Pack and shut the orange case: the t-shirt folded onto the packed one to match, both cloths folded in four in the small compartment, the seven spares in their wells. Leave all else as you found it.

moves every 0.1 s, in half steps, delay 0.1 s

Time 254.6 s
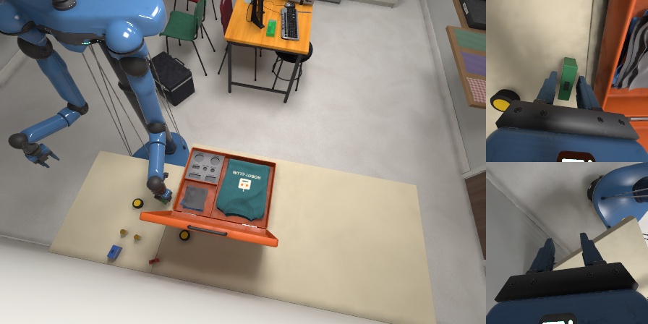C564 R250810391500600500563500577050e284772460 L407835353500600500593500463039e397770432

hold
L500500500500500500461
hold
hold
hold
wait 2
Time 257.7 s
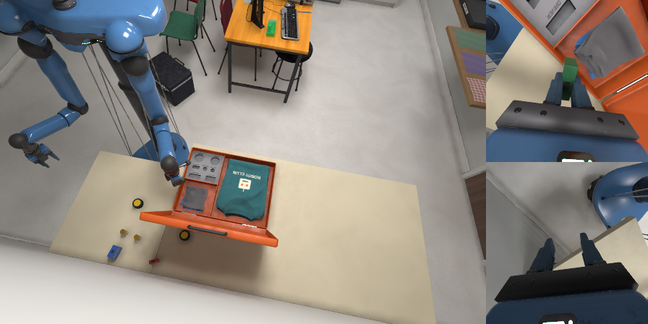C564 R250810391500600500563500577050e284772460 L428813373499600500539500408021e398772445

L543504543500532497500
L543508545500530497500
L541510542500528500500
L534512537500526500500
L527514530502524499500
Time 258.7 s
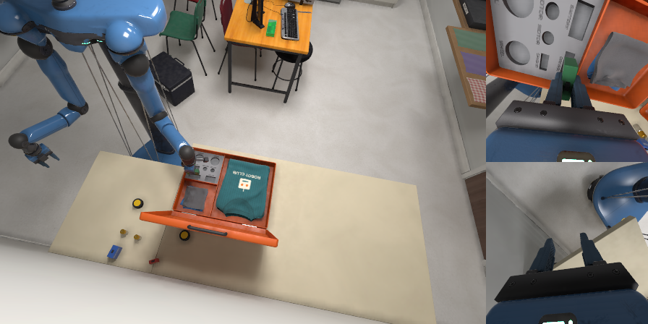C564 R250810391500600500563500577050e284772460 L444820389500600500492500400021e395772451

L500532500500512500500
L500534500500510500500
L500522500
hold
hold
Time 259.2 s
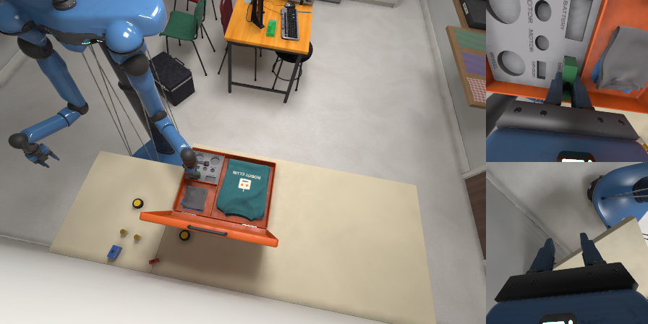C564 R250810391500600500563500577050e284772460 L444827389500600500484500401021e395772452

hold
hold
L499502498
L499504498
L500508500
L500508500
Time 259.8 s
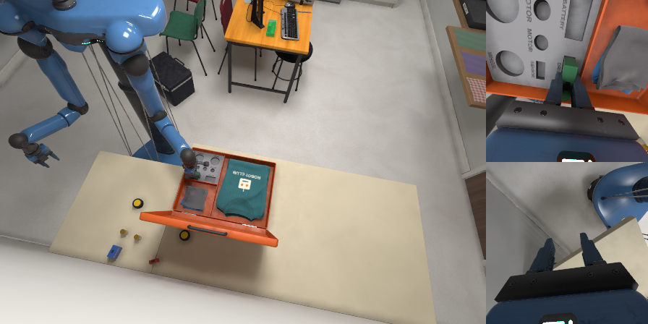C564 R250810391500600500563500577050e284772460 L444828389500600500484500401021e395772452

L500508500
L500508500
L500510500
L500510500
L500498500
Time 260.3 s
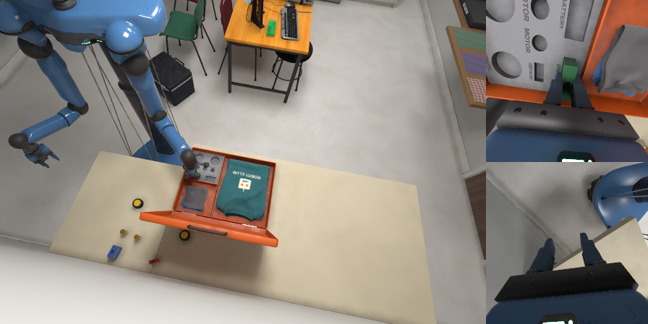C564 R250810391500600500563500577050e284772460 L443831389500600500484500401021e395772452

hold
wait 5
L500500500
L501502502
L501506502
L500508500
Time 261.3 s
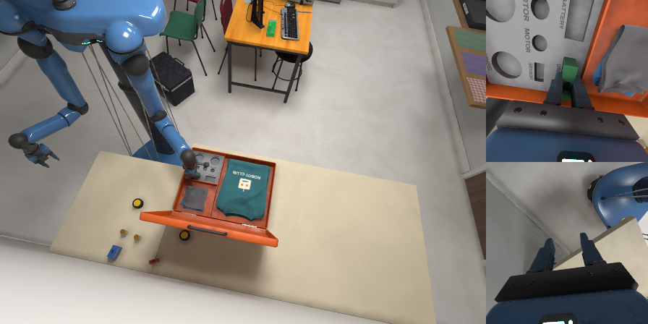C564 R250810391500600500563500577050e284772460 L444831389500600500484500401021e394772452

L500508500
L500506500
L500506500
L500508500
L500508500
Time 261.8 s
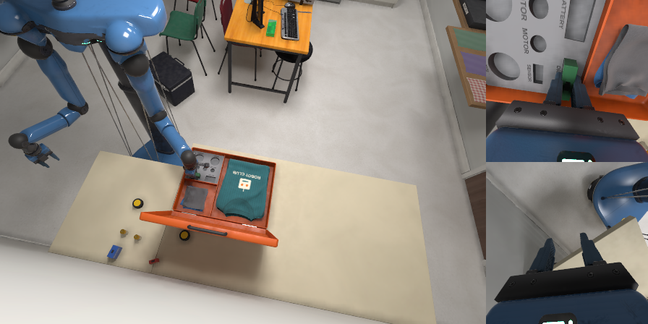C564 R250810391500600500563500577050e284772460 L444833389500600500484500401021e394772452

L500506500
hold
L500500500
hold
hold
